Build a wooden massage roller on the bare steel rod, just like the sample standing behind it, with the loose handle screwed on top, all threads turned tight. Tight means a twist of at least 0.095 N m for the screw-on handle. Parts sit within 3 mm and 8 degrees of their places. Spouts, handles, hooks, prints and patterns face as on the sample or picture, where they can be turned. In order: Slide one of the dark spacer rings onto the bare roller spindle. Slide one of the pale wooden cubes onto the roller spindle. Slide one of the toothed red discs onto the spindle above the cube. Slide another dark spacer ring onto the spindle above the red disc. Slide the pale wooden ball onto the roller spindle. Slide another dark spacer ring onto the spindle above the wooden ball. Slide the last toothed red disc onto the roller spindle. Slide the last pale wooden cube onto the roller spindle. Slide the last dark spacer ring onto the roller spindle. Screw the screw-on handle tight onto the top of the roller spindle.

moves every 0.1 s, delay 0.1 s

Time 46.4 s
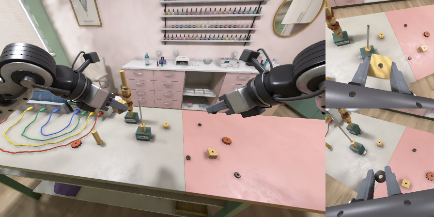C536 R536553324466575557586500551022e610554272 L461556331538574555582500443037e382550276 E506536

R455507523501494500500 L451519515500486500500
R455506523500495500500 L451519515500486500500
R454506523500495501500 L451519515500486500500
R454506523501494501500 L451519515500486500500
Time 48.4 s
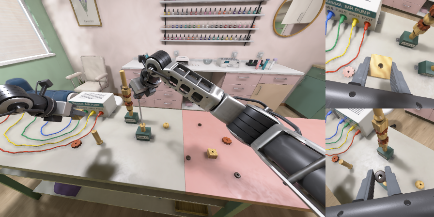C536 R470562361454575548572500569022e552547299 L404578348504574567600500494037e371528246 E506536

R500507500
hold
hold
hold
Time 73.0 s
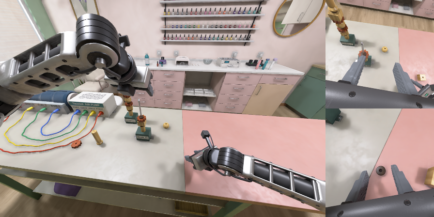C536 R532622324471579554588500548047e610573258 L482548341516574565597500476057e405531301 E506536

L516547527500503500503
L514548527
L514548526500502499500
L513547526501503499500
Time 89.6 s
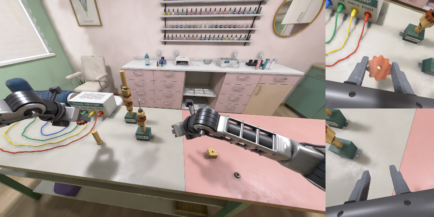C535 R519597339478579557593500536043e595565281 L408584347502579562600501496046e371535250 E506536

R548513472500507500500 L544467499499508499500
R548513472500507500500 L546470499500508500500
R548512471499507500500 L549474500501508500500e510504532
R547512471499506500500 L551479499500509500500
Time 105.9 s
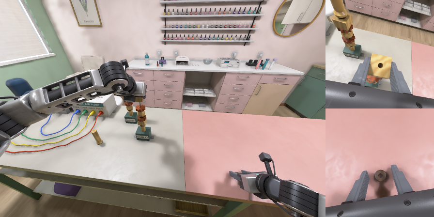C535 R581630308495579561600500507046e626555226 L471563363509569572599499488038e401545298 E506536

hold
hold
L499503500498500500500
L499503499496500501500
L499503499495500501500
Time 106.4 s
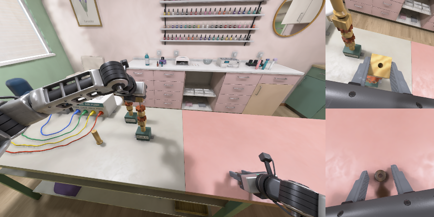C535 R581630308495579561600500507046e626555226 L471564363509570571599499488038e401545298 E506536

L499502499495500501500
L498502499496499501500
L499502499496499501500
L499504499
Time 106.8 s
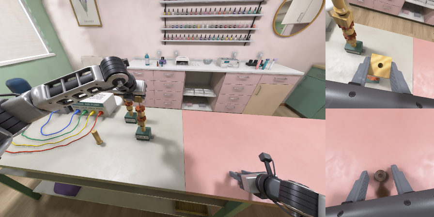C535 R581630308495579561600500507046e626555226 L471564362508574567599500489038e402544299 E506536

L500507500
L500511500
L500514500
L499518500
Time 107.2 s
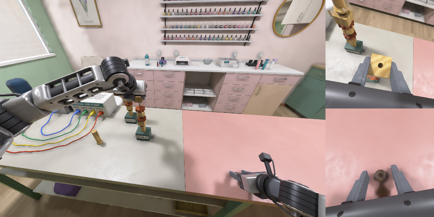C535 R581630309495579561600500507046e626555226 L471564363508574567599499489038e403544300 E506536

L499521500
L499525500
L499528501
L498531501
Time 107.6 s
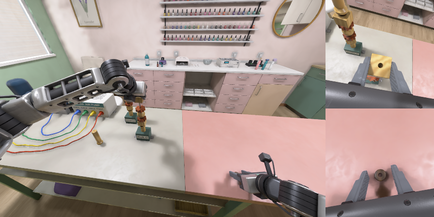C535 R581630309495579561600500507046e626555226 L471564363509571569599499489038e402545300 E506536

L498535500
L498538500
L498541500
L499503504499500500500
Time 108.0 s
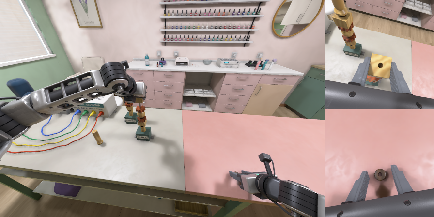C535 R581630309495579562600500507046e626556227 L471564364509569571599499489038e401546300 E506536

L499503504499500500500
hold
hold
hold
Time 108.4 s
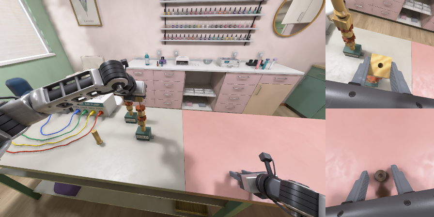C535 R581630308495579561600500507046e626555226 L471563363509569571599499488038e401545299 E506536

R500501501
L500503500498500500500
L499502499497500501500
L499501499497500501500
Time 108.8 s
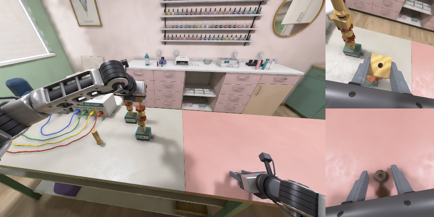C535 R581630308495579561600500507046e626555226 L471564363509570571599498488038e402545299 E506536

L499500499496500501500
L499499499496500501500
L499498499497500501500
L499498499498500501500
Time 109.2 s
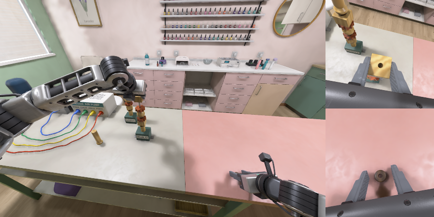C536 R581630308495579561600500507046e626555225 L471564362508574567599499489038e403544299 E506536

L500498499
hold
hold
hold
L500503500
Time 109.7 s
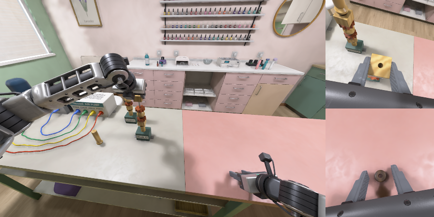C535 R581630308495579561600500507046e626555225 L471563362508575566599500488038e403543299 E506536

L500505500
L500507500
L500507499
L500508499
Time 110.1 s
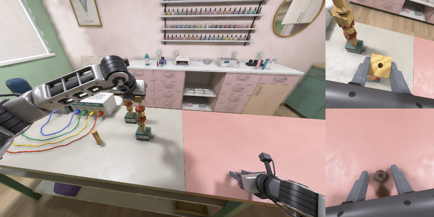C535 R581630308495579561600500507046e626555226 L471564362508574566599500488038e403544299 E506536

hold
hold
L499503501
L498499501
L499498501
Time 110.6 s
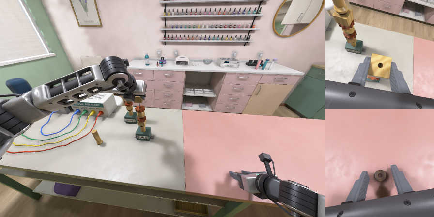C535 R581630308495579561600500507046e626555226 L471564362508574566599500488038e403544299 E506536

L500499500
L500505500
L500511500
L500511499
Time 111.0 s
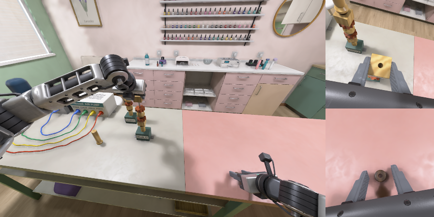C535 R581630308495579561600500507046e626555225 L470564362508575566599500488038e403544299 E506536

hold
hold
hold
L499505501
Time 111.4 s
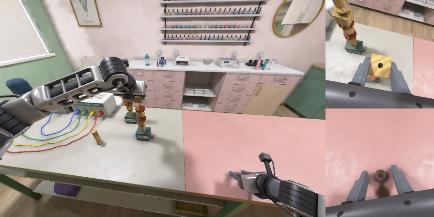C535 R581630308495579561600500507046e626555226 L471564362508574567599500488038e402545299 E506536

L499498501
L500492501
L500486499
L499488489
